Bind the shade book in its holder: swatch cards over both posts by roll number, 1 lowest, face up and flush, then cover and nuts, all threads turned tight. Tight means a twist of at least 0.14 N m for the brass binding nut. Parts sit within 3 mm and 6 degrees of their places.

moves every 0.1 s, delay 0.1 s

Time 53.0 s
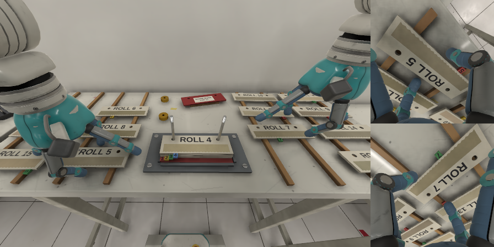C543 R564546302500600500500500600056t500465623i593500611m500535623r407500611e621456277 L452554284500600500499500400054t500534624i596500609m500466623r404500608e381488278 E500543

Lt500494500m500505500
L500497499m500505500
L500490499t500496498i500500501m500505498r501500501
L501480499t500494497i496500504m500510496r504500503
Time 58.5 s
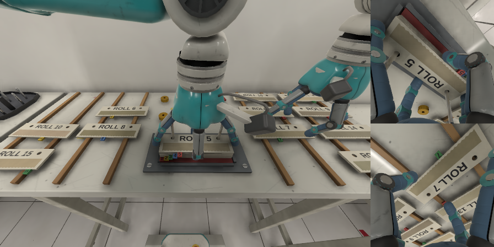C543 R564546302500600500500500600056t500465623i593500611m500535623r407500611e621456277 L505549288500600500498500400044t500528623i579500620m500470623r421500620e433488295 E500543

L500467500500499500500t500504500m500496500
L498457501t500506500i508500495m500495500r492500495
L487458508i511500493r489500493
L475467516i513500492r487500492
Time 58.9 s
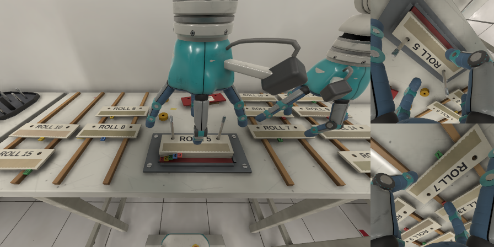C543 R564546302500600500500500600056t500465623i593500611m500535623r407500611e621456277 L504536289500600500499500400052t500533623i581500619m500467623r420500619e432482297 E500543

L464480523500499500500i510500493r490500493
L457492528i506500495r493500495
L455501529i503500497
L456506529i502500498r498500498
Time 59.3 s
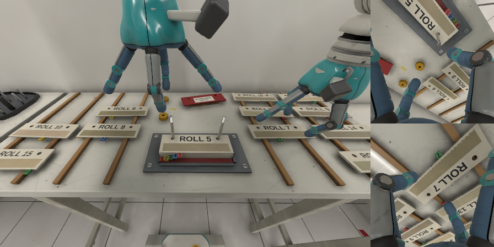C543 R564546302500600500500500600056t500465623i593500611m500535623r407500611e621456277 L490527298501600500500500400057t500535623i594500611m500465623r406500611e417476297 E500543

L457513529
L458519528501499500500r498500498
L460524525
L463526524
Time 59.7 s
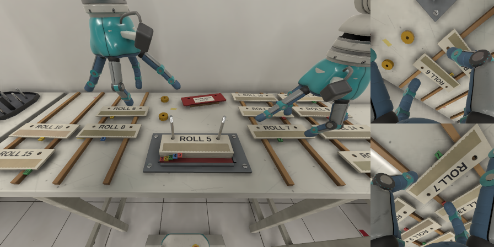C543 R564546302500600500500500600056t500465623i593500611m500535623r407500611e621456277 L471533311501600500501500400057t500535623i596500609m500465623r406500611e401477292 E500543

L468524521500499501500
L473520518
L480514513
L487508508
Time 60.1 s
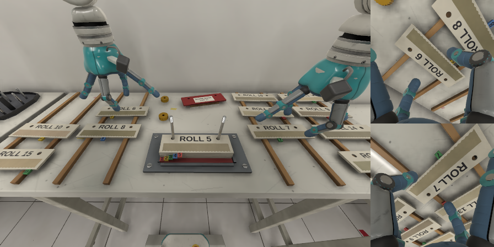C543 R564546302500600500500500600056t500465623i593500611m500535623r407500611e621456277 L456545322500600500502500400057t500535623i596500609m500465623r405500610e393481288 E500543

L494503503
L498500500
hold
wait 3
L501498500
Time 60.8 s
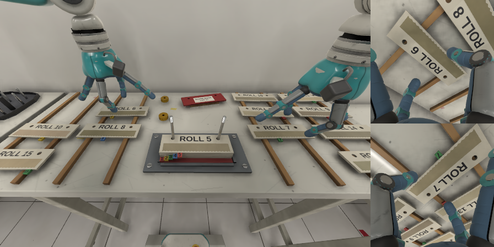C543 R564546302500600500500500600056t500465623i593500611m500535623r407500611e621456277 L454546323500600500502500400057t500535623i596500609m500465623r405500610e392482287 E500543

L502498500
L501498499
hold
hold
hold
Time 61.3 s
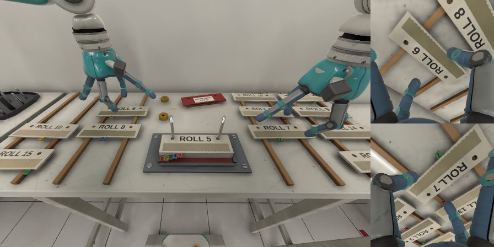C543 R564546302500600500500500600056t500465623i593500611m500535623r407500611e621456277 L454546323500600500502500400057t500535623i596500609m500465623r405500610e392482287 E500543

L500503499
L500508498500501500500
L501513498500502500500
L501515498
L500513498
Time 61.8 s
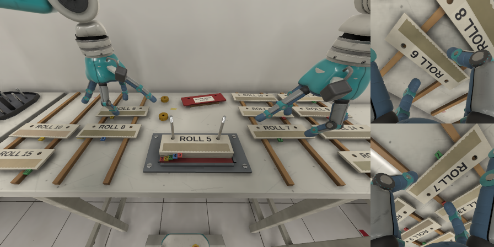C543 R564546302500600500500500600056t500465623i593500611m500535623r407500611e621456277 L454550323500600500501500400057t500535623i596500609m500465623r405500610e392484287 E500543

L500508499t500495500m500505500r498500498
L500503499t500494500m500511500
L500500498t500494500m500505500
Lt500494500m500506500
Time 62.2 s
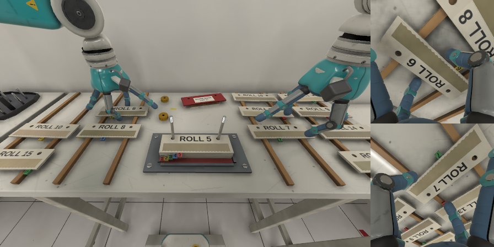C543 R564546302500600500500500600056t500465623i593500611m500535623r407500611e621456277 L454554323500600500500500400052t500533623i596500609m500467623r405500610e393486287 E500543

L500498499t500498499m500503499r498500498
L500491499t500496498i498500502m500509497r500500499
L502482498t500495498i495500504m500511496r503500502
L509472492t500494498r504500503
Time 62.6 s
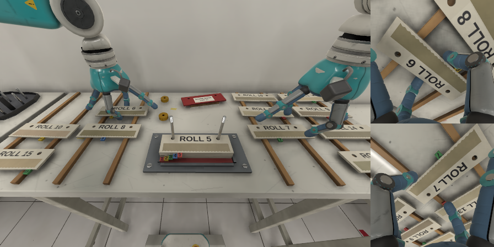C543 R564546302500600500500500600056t500465623i593500611m500535623r407500611e621456277 L454553323500600500500500400043t500529623i596500609m500472623r406500611e393485287 E500543

L518466485i495500504m500508497r503500502
L526464479i495500504m500508498r501500501
L532466476i494500504
L535468474499501500500
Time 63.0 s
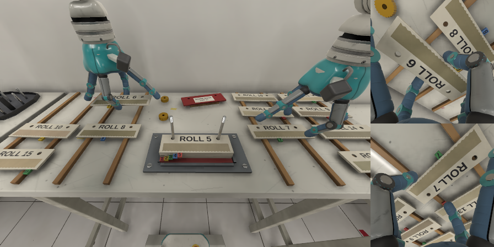C543 R564546302500600500500500600056t500465623i593500611m500535623r407500611e621456277 L461540317500600500500500400042t500529623i590500614m500473623r414500617e394480289 E500543

L535471473i494500504r500500499
L538478470i494500503r501500500
L540486469
L541493468i496500502r505500503
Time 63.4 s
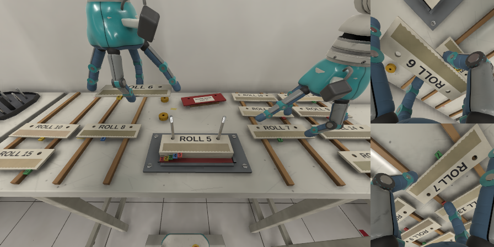C543 R564546302500600500500500600056t500465623i593500611m500535623r407500611e621456277 L477529305500600500499500400042t500528623i583500618m500473623r414500616e405475294 E500543

L541497468
L541499468r506500503
L540500468501501499500
L535502472
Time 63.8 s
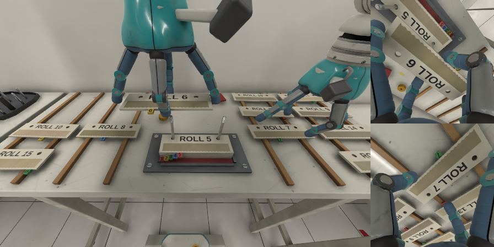C543 R564546302500600500500500600056t500465623i593500611m500535623r407500611e621456277 L495527291499600500499500400042t500528623i579500620m500473623r419500619e423476298 E500543

L529504477
L519506485
L511506491
L504504496
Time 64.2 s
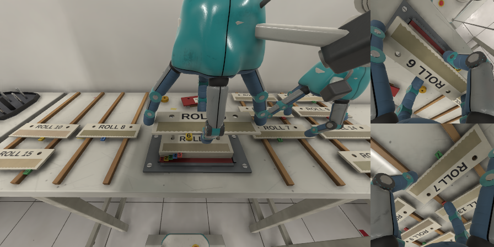C543 R564546302500600500500500600056t500465623i593500611m500535623r407500611e621456277 L507529282500600501498501400042t500528623i579500620m500473623r421500620e436478298 E500543

hold
hold
hold
hold
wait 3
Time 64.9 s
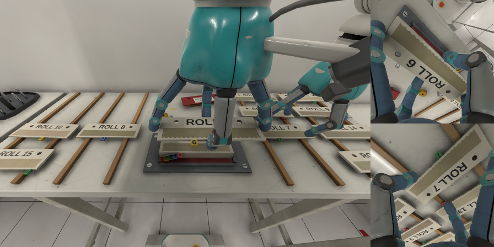C543 R564546302500600500500500600056t500465623i593500611m500535623r407500611e621456277 L508531281500600500498500400042t500528623i579500620m500473623r421500620e437478297 E500543

L497500506e496503500
L495500512500500501500e494503500
L494500515
L494500515500499501500
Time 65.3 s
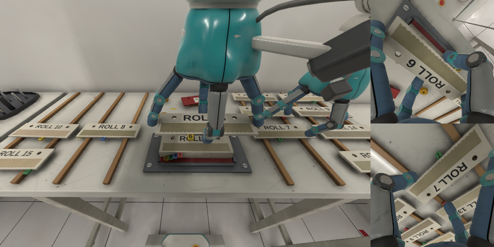C543 R564546302500600500500500600056t500465623i593500611m500535623r407500611e621456277 L507531285500600500498500400042t500528623i579500620m500473623r421500620e436479297 E500543

L496502510
L498502505
L499502502
L499502500
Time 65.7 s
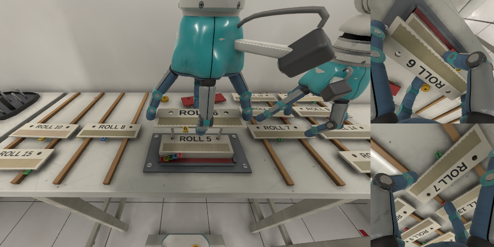C543 R564546302500600500500500600056t500465623i593500611m500535623r407500611e621456277 L505532289499600500499500400042t500528623i579500620m500473623r421500620e434479297 E500543

L500502499
L500502499
hold
hold
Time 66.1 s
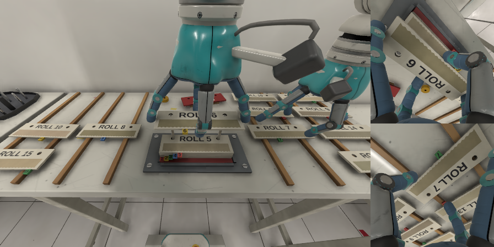C543 R564546302500600500500500600056t500465623i593500611m500535623r407500611e621456277 L505534289499600500499500400042t500528623i579500620m500473623r421500620e434480297 E500543

hold
L500507499
R499499499 L499517499
R494502500 L499524499500501501500
R489505501 L499527499
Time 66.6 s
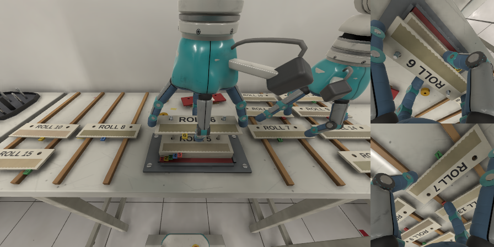C543 R564546302500600500500500600056t500465623i593500611m500535623r407500611e621456277 L505537289499600500499500400042t500528623i579500620m500473623r421500620e433482297 E500543

R486511501500501501500 L500523499
R486515500 L500516499
R491514500 L500508499
R497511499t500504500m500496500 L500503499t500496499m500507498
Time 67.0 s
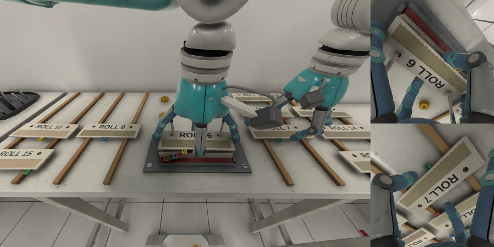C543 R560550303499600499501501600056t500465623i593500611m500535623r407500611e617460281 L505547289498600500498500400042t500528623i579500620m500473623r421500620e434487296 E500543

R500506498501500500500t500506500m500495500 Lt500499500m500502500
Rt500504499i502500498m500493498r498500498 L500497499t500501500m500499500
Rt500502500i503500497m500497500r497500497 L500489499t500502500m500498500
R500497499t500504500m500496500 L500480500t500503500m500497500
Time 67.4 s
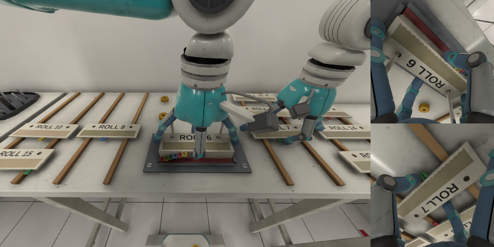C543 R558555302499600500501500600047t500470623i593500612m500531623r407500612e616462282 L505548289498600500498500400044t500529623i579500620m500472623r421500620e434487296 E500543

R500491499m500497501 L500467500t500504500m500496500
R499482499t500502500m500499500 L497458500500500499500t500504500i508500495m500494500r492500495
R496470498t500502499m500495498 L484460503i513500492r487500492
R491460496t500505498i501500499m500491497r499500499 L469469507i513500491r488500492e468486502
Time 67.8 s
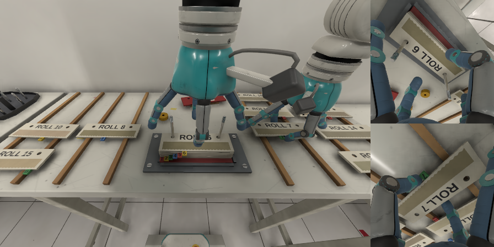C543 R558551302499600500501500600044t500472623i592500612m500529624r408500612e616460282 L504536289499600500498500400052t500534623i580500619m500468623r419500619e433480297 E500543

R485455494i498500501r502500501e494473499 L457482510500499500500i510500493r491500493e457494498
R479455492i497500502r503500502 L450493511
R470463489t500506499i498500502m500492498r502500502 L447498512500500500500i503500497r497500498
R461476484 L448500512i501500499
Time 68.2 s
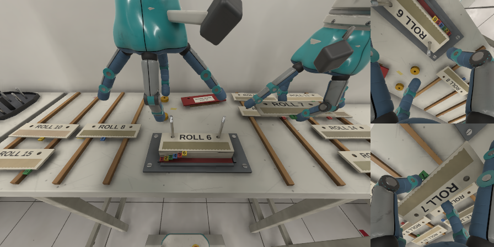C543 R552533300499600501501499600042t500472623i588500615m500528623r412500615e615449281 L487527293499600500499500400056t500535623i595500610m500465623r407500610e415476297 E500543

R456488483i501500500r499500500 L448502512500500500500i501500499r499500500
R454495482500501500500e458497521 L450507512i503500497r499500499
R452498482500501500500 L455518511i503500497
R452499481 L462528509
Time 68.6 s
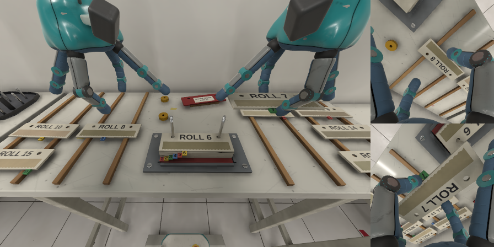C543 R533527293499600500501500600042t500473623i587500616m500528623r413500616e600446289 L465529299500600500499500400056t500535623i594500610m500465623r404500609e393475289 E500543

R453500482 L471531507r497500497
R455500483 L480530504r497500497
R461502484 L487523502
R469504487500501500500 L491514501r497500497
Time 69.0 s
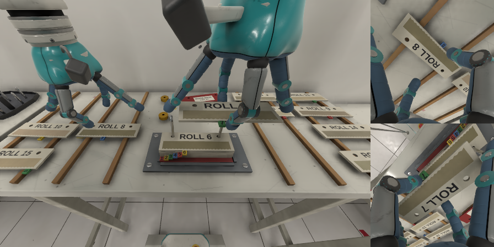C543 R513527286500600500501500600042t500473623i586500617m500528623r414500617e579447296 L452542303500600500499500400056t500535623i594500610m500465623r407500611e383480281 E500543

R479506491 L496506501
R488506495
R495504498
hold
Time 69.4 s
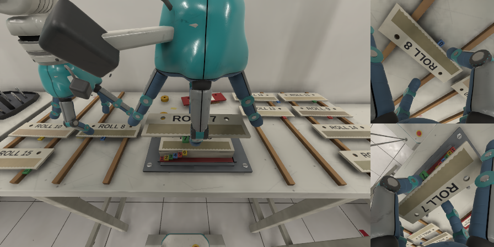C543 R502530282500600500502500600042t500473623i586500617m500528623r414500617e568450297 L449546303500600500499500400056t500535623i594500610m500465623r407500611e381482280 E500543

hold
hold
R503499505e504498500
R505500511e507498500
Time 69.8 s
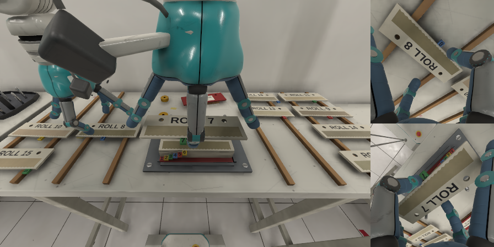C543 R502530282500600500502500600042t500473623i586500617m500528623r414500617e568450297 L449546303500600500499500400056t500535623i594500610m500465623r407500611e381482280 E500543

R505500514499499500500
R505501514
R504502510 L500499499
R502502505500500499500
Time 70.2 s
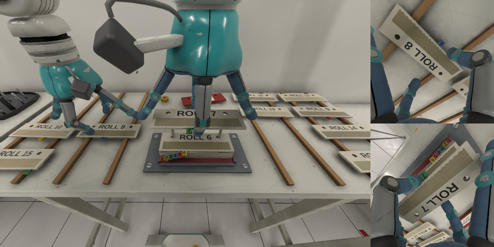C543 R504531288500600499501501600042t500473623i586500617m500528623r414500617e571451297 L449546303500600500499500400056t500535623i594500610m500465623r407500611e382482280 E500543

R501502502
R500502500
R500502499
R500502499
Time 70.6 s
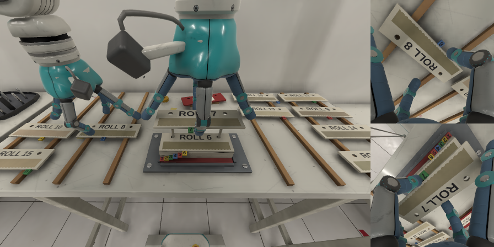C543 R505533289501600499501501600042t500473623i586500617m500528623r414500617e571452297 L449546303500600500499500400056t500535623i594500610m500465623r407500611e382482280 E500543

R500501499
hold
hold
R500507499
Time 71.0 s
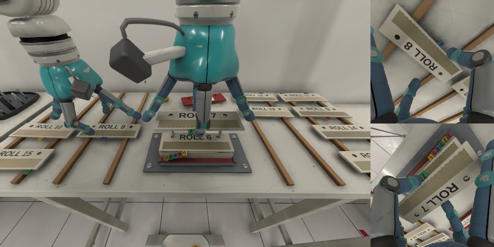C543 R505534289501600499501501600042t500473623i586500617m500528623r414500617e571453297 L449546303500600500499500400056t500535623i594500610m500465623r407500611e382482280 E500543

R500515499
R500522499
R500524499
R500521499
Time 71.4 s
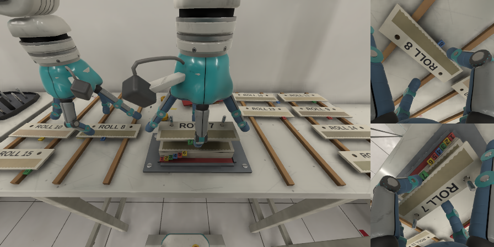C543 R505540289501600499501501600042t500473623i586500617m500528623r414500617e570457298 L449546303500600500499500400056t500535623i594500610m500465623r407500611e382482280 E500543

R500515499
R500507499
R500502499t500504498i501500500m500494498r499500499
Rt500501500m500498500r499500500
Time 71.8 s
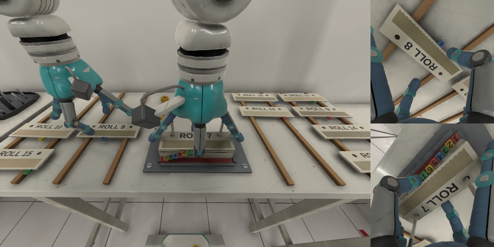C543 R505547289501600499501501600042t500473623i586500617m500528623r414500617e569462298 L449546303500600500499500400056t500535623i594500610m500465623r407500611e382482280 E500543

R500497499t500499500m500501500
R500490499t500498500m500502500r499500499
R500481499t500497500m500503500 L501499499
R500468499t500496500m500504500 L505501499
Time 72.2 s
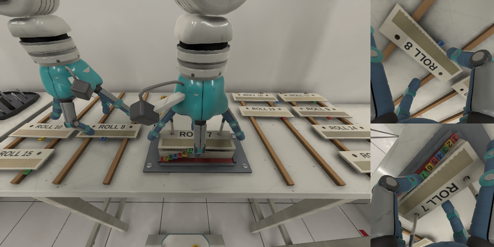C543 R505545289501600499501501600046t500471623i586500617m500530623r414500617e569461298 L449546303500600500499500400056t500535623i594500610m500465623r407500611e382482280 E500543

R503458500t500494500i505500497m500505500r495500497 L510505499500501499500
R516461505i507500495r492500494 L513510499500502500500
R532470511500501500500i508500494r492500494e536478493 L513514498
R544484515i506500495r494500495e544484490 L509514499500501500500
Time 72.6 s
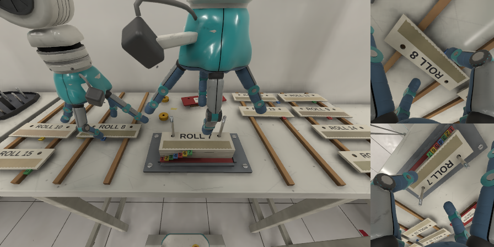C543 R510530291501600499501501600056t500465623i591500613m500535623r409500613e574451297 L454550303500600500497500400056t500535623i594500610m500465623r407500611e385484282 E500543

R548494517 L504511499t500496500i502500498m500505500r497500497
R549498517i502500498r498500498 L500506498t500490500m500506500
R550498518 Lt500495500
R550500517i501500499r498500498 Lt500495500m500506500
